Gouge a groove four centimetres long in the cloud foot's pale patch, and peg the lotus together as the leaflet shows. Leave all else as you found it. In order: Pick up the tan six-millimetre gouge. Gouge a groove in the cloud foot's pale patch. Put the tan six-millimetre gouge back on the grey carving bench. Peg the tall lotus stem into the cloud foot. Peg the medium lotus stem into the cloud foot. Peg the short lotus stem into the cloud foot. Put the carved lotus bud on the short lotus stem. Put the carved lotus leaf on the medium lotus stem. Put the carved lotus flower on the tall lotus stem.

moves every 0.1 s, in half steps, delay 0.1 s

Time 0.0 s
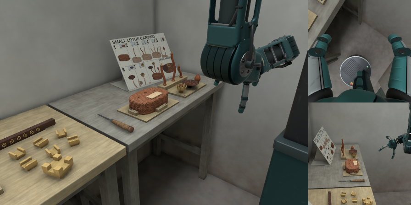C526 R577579438504587549583524449148t500416653i573542653m427542653e537530360

hold
R487500506500496500500t500506500i495497500m505497500
R467498516499488498500t500512500i490494500m510494500
R441496527501476498500t500511500i490494500m510494500
R417494536501466496500t500509500i491495500m509495500
R398494538501460496500t500506500i491495500m509495500
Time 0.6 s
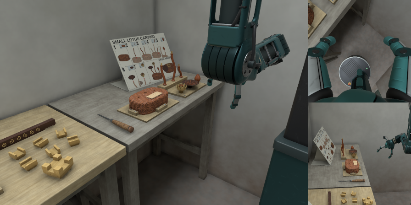C526 R565578443498587549590522464126t500428653i562536653m438536653e538530360

R387494533503458495500t500505500i491495500m509495500
R380492524503456497500t500505500i491495500m509495500
R377492515503456497500t500507500i491495500m509495500
R376492504503456497500t500508500i490495500m510495500
R378494496503456497500t500508500i490494500m510494500
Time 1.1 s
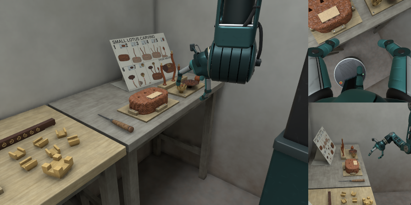C526 R532577448483587547598518503099t500438653i549528653m452528653e539530359

R377492485504456499500t500508500i490494500m510494500
R379492477506456498500t500508500i490494500m510494500
R382492467506456498500t500508500i490494500m510494500
R384492458504456499500t500508500i489494500m511494500
R388492449504456501500t500511500i489494500m511494500
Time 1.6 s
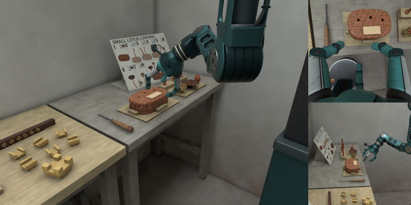C526 R499575441468586540590514542069t500450653i534520653m466520653e541530359

R394492441504458501500t500512500i495497500m505497500
R397492432504458501500t500512500i495497500m505497500
R403492424504458501500t500513500
R410490418504458501500t500505498i491495497m509495497
R416490412504458501500t500514495i480488491m520488491
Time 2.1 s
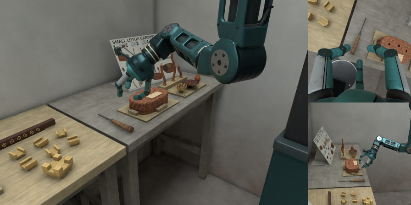C526 R471572421455584529567510574043t500468653i525514653m475514653e542530360

R423492406505458503500t500503499i498499499m502499499
R429492400503458503500t500501501i506503502m494503502
R438492393503458503500
R445490389503458503500
R455492386503460503500
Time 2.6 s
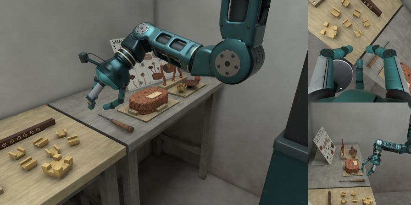C526 R453570392445583514533507594040t500471652i524514652m476514652e542530361

R462492384503460503500
R472492381503460503500
R480490379503460503500
R490490378503460503500
R498492378501460504500
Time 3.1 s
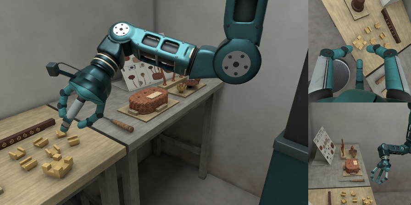C526 R446568359442581496497503600042t500471652i525514652m475514652e542530362

R506492377501460504500
R515492379501460504500
R523492385501462504500
R526492397501466504500
R524492418499472502500
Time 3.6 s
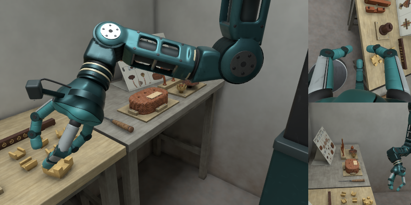C526 R451566327443579478463499593042t500471652i525514652m475514652e542530363

R517494445499480502500
R510498470
R503500489500496500500
hold
hold
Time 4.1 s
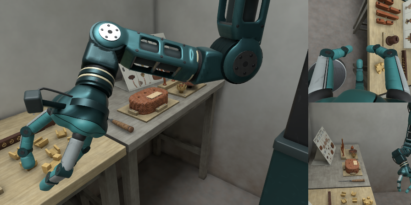C526 R453565319445579473455499589042t500471652i525514652m475514652e541530363

hold
B500500495
B500500486
B500500476
R501498502 B500500468
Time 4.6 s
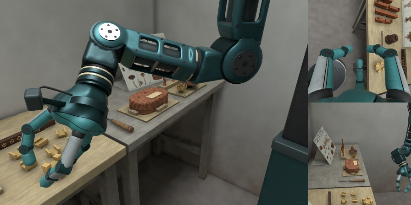C526 R452565323444579475458499591042t500471652i525514652m475514652e541530363

B500500460
R501500502 B500500452
B500500445
B500500438
B500500433
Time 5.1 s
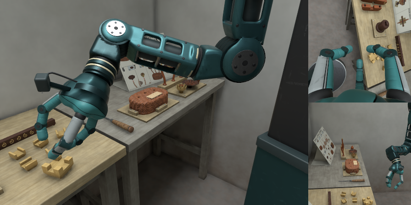C526 R449565343440579486476499597042t500471652i525514652m475514652e545530365

R501500502 B500500428
B500500425
B500500422
B500500420
B500500419
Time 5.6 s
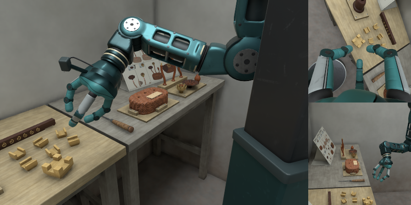C526 R452565373439579504505499600042t500471652i525514652m475514652e550530367

B500500419
B500500420
B500500422
B500500426
B500500431
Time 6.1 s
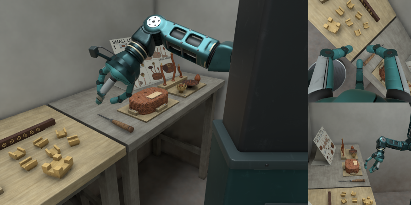C526 R464565402443579522534499594042t500471652i525514652m475514652e556530367

B500500436
B500500442
B500500448
B500500455
R498500499 B500500464
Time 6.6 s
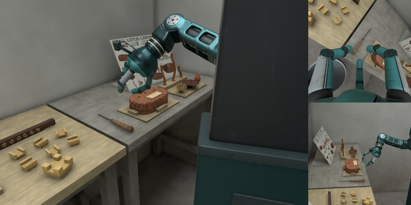C526 R478565420448579533554499584042t500471652i525514652m475514652e560530367

B500500472
B500500481
B500500490
B503500498
B510500501
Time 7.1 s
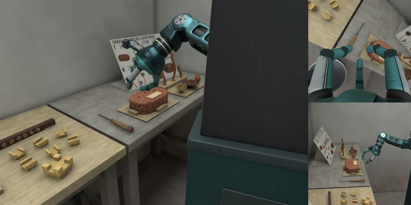C526 R483565425451579537559499581042t500471652i525514652m475514652e561530367

B521500501
B532500501
B541500501
B550500501
B557500500
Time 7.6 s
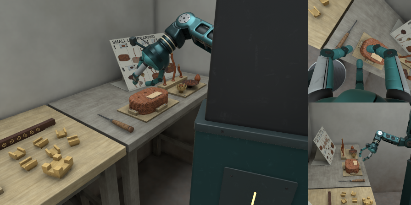C526 R489565442451579537559499581042t500471652i525514652m475514652e568530384

B562500500
R500500500 B564500501
B565500501
B565500501
B563500501
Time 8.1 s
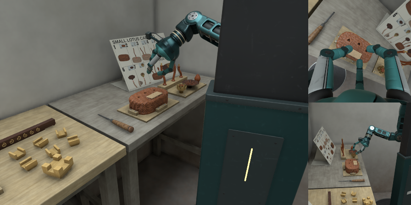C526 R501565475451579536558499581042t500471652i525514652m475514652e580530417

B559500501
B552500500
B544500500
B535500500
B525500500
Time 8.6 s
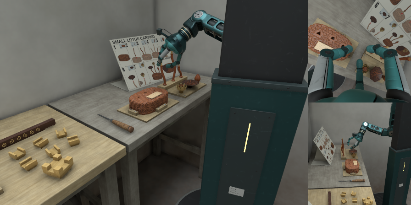C526 R510565501450579536558500581042t500471652i525514652m475514652e589530442

B514500500
B505500502
B500500510
B499500522
B500500535
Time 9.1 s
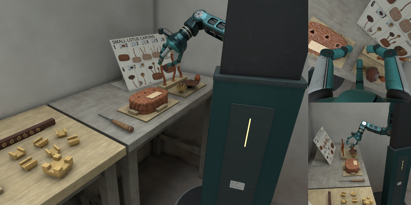C526 R509565501449579535556499583042t500471652i525514652m475514652e590530446

B500500547
R499500502 B500500557
B500500565
B501500570
B500500574
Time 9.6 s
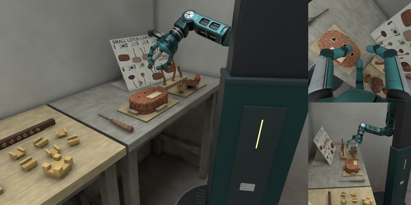C526 R494565483443579523536499593042t500471652i525514652m475514652e586530447

B500500575
B500500574
B500500571
B500500565
B500500557
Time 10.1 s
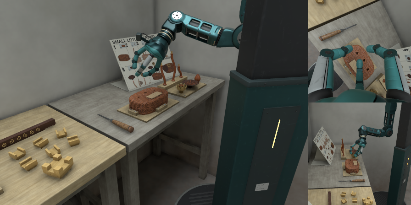C526 R483565457439579506509499600042t500471652i525514652m475514652e580530447

B500500548
B500500538
B500500525
R501500502 B500500511
hold
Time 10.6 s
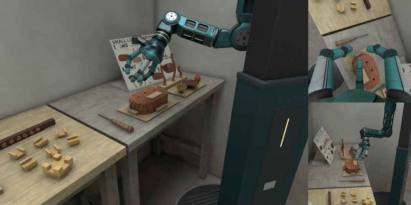C526 R480565444439579499497499600042t500471652i525514652m475514652e578530446

R501500502
hold
hold
hold
R500506500e500506500
R500520500e500520500
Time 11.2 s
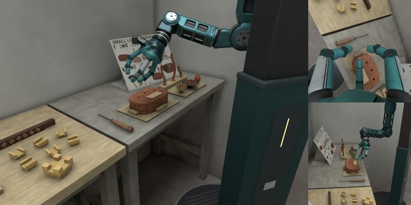C526 R480565444439579499497499600042t500471652i525514652m475514652e578530446

R500536500e500534500
R500548500e502540499
R500550500e502540499
R500542500e502540499
R500534500e500540500
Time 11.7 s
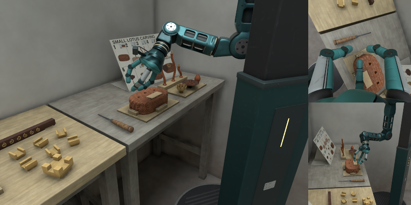C526 R480576444439579499497499600042t500471652i525514652m475514652e578541446

R500522500e498536501
R500508500
hold
hold
hold
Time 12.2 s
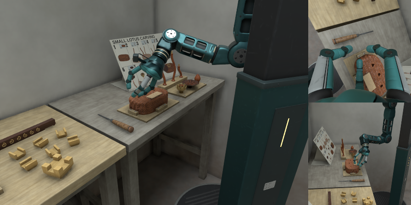C526 R480580444439579499497499600042t500471652i525514652m475514652e578545446

hold
R490510493501506496500
R477520486503512489500
R470526482503522482500
R467526480503532474500
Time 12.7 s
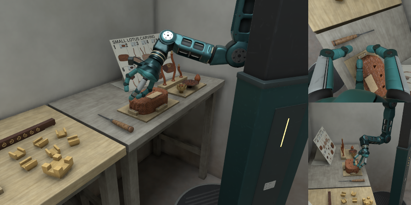C526 R476584442445583506507497600042t500471652i525514652m475514652e573545447

R467526478504538470500
R465526479501542466500
R467526480498544465500
R468524482496544466500
R466526483493542467500
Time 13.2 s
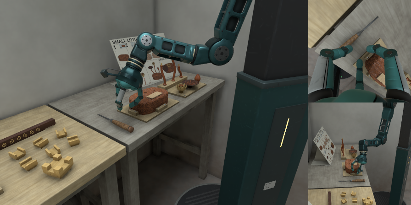C526 R467592437480596522542488590042t500471652i525514652m475514652e552541445

R466526483489542468500
R468526482488538472500
R468526482489532476500
R473522487491522484500
R480518489494512493500
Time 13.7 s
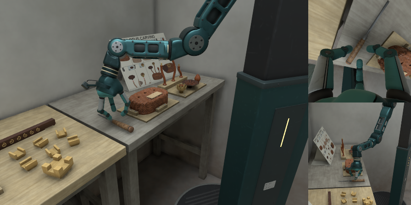C526 R459599432510598514565483574042t500471652i525514652m475514652e530531443

R492512494497504497500
hold
hold
hold
R500500500
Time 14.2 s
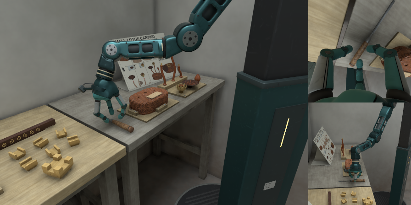C526 R458600431512598513566482573042t500471652i525514652m475514652e528529442

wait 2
R499512498
R498524499500498500500
R500524500
R501518504
R507510509
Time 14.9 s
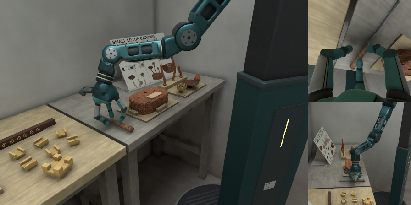C526 R458604431512598513566482573042t500471652i525514652m475514652e527528442

R512504511
R514504513
R512504513
R509506510m498501502
Rm497502502
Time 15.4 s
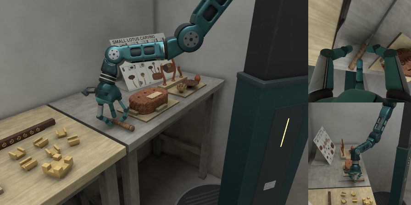C526 R461605434512598513566483573041t500471652i525514652m476514651e529530444

hold
Rm497502502
hold
hold
R506500505m497502502
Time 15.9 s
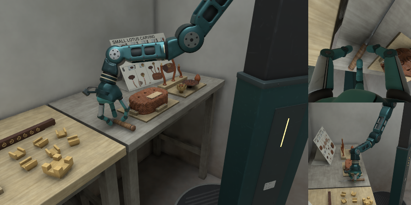C526 R461604434512598513566483573041t500471652i525514652m475514652e529530444

R510496507
R511494509
R509492510m499500500
Rm501499499
Rm502499499
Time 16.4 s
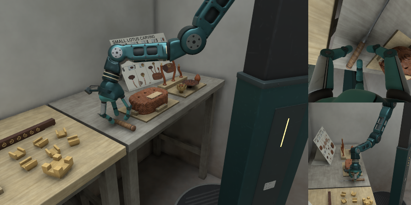C526 R463603436512598513566483573043t500471652i525514652m473516654e532532445

hold
hold
hold
hold
R502512501500496500500t500504500i496498500m505497499
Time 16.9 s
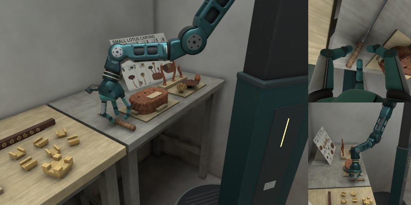C526 R463603436512598513566482573042t500471652i525514652m474515653e532532445

R502524501500492500500
R502524501t500504500
R500518500t500504500i496498500m504498500
R500512500t500504500i496498500m504498500
Rt500504500i496498500
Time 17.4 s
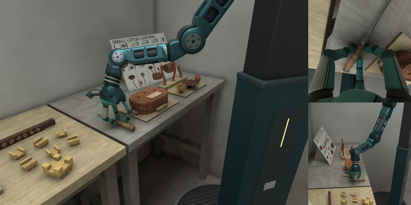C526 R463608436512598513563482576030t500477652i520512652m480512652e531532445

Rt500499500i496498500m504498500
Ri499499500m504498500
Ri501500500m504497500
Rm505497500
Rm505497500
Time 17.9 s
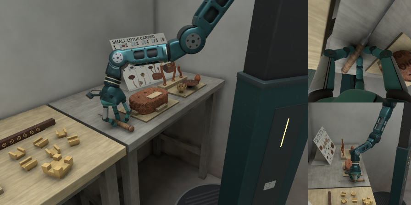C526 R463608436511598513563482576027t500475652i518511652m484509653e531532445

Rm505497499
Rm506497499
Rm506496499
Rm504498499
Rt500504499i496498498m505497497
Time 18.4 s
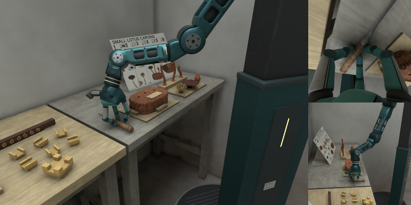C526 R463608436511598513563483576024t500475652i519511652m488507654e531532445

Rt500507497i492495496m508495494
Rt500510496i489494495m511494493
Rm509494494
Rt500509497i496498499m508495496
Ri499499500m508495496
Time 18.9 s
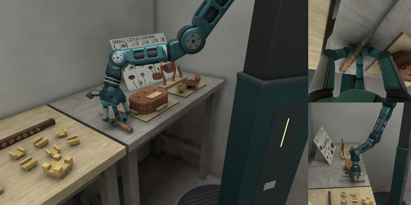C526 R463608436511598513563482576016t500475652i512507649m490506651e531532445

Ri499499500m507494496
Ri499498500m507494496
R500500500501498502500i499498499m506494496
R499498498507498509500i499498499m506494496
R501498498512500513500i499498499m506493496
R505498496516502520500t500510496i500497499m506493496
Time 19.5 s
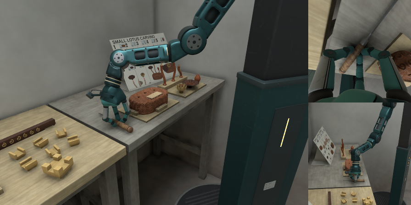C526 R463608436507598517563483576017t500475652i512507650m490506652e535534444

R505498496519500524500i500497499m505493496
R505498496522500525500i500497499m505492496
R503498497522500525500i501497500m505492496
R503498497522500525500t500510496i501497500m505492496
R503496497522500525500i502497500m505492496
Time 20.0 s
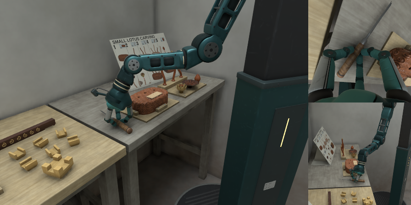C526 R463607436486593535567483572016t500475652i511506649m490506652e548540441

R505496496522500525500i502497500m504492496
R505496496522500525500i502497500m504491496
R503498497520500526500t500510496i496498498m505491496
R503498497520500526500t500510496m505491496
R503498497516500520500m505491495
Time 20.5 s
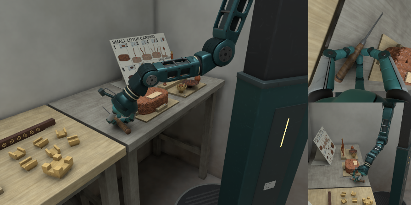C526 R464606436465578552571486569015t500476652i510506649m490506652e557542439

R501498498512500513500m505491495
R500498500506500507500i501500500m505491496
Rm504491496
Rm504491496
Ri499499500m505491496
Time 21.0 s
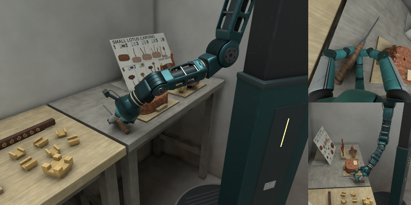C526 R464605435459571557572488568014t500476652i509505648m490506652e559543439

Rm505491496
Rm505491496
Ri499500500m505491496
R500490500m505491496e500490500
R500474500m505491496e500474500
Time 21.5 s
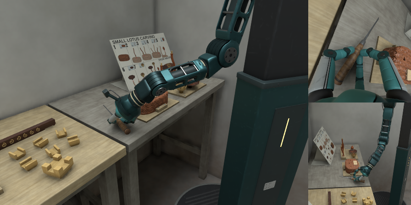C526 R464605436459571557572487568014t500477652i509505648m489506652e559542439

R500460500m505491496e502462499
R502458499m505491496e502460499
R502466499m505491496e500462500
R499482498m505491496e500476500
Rm505491496
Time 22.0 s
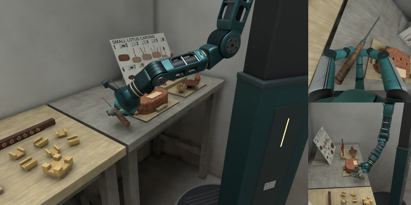C526 R464596435459571557572488568014t500477652i509505648m489506652e559533439

R500498500i499499499m505491496
Rm505491496
Ri499499499m505491496
Ri499499499m505491496
R502484501501500502500i499498499m505491496
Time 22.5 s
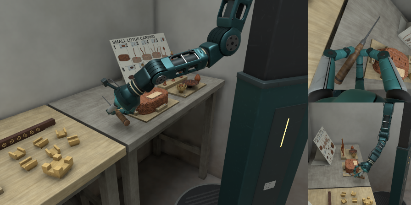C526 R464595435459571557572488568014t500477652i509505648m489506652e559533439

R504462505499500502500i499498499m505492496
R513448515487508504500i499498499m505492496
R525442530471520506500i499498499m505492496
R533444536459528503500i499498499m505492496
R531450535456528498500i499498499m505492496
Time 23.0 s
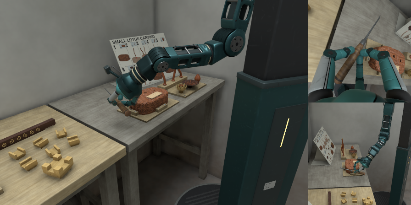C526 R468584440461578550579500562014t500477652i509505648m489506652e568535444

R528456533455528494500i499498499m505492496
R526462532454526492500i499498499m505492496
R523464531452524493500i499497499m505492497
R526464532452522491500t500510496i499497499m505492497
R528464533451520489500i499497499m505492497
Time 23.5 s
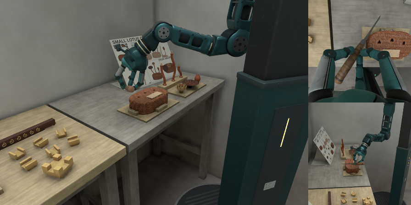C526 R476573448475595517592517536014t500477652i509505648m489506652e571535447

R528464533449518490500i499497499m505492496
R529466535449514490500t500509496i499497499m505492496
R529466537450510492500i499497499m505492496
R532466539448508492500i499497499m505492496
R534466540446504493500i499497499m505492496
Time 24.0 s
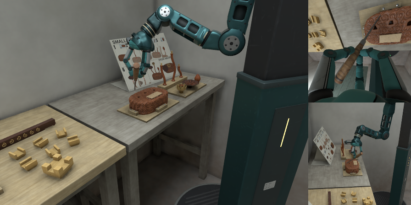C526 R485564456484595473597520514014t500477652i509505648m489506652e568535451

R537468543446502493500t500509497i499497499m505492496
R540470547446500495500i499497499m505492496
R543474548447500497500i499497499m505492496
R545482547449500496500t500509496i499497498m505492496
R538496539461504495500i499497498m505492496
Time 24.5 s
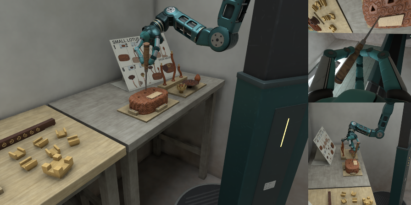C526 R496555467487570430598519502014t500477652i509505648m489506652e564533462

R527510528475506493500i499497498m505492496
R515512515488506495500i500497499m505492496
R506504505497502497500i500497500m505492496
Ri500497500m505492496
Ri500497500m505492496
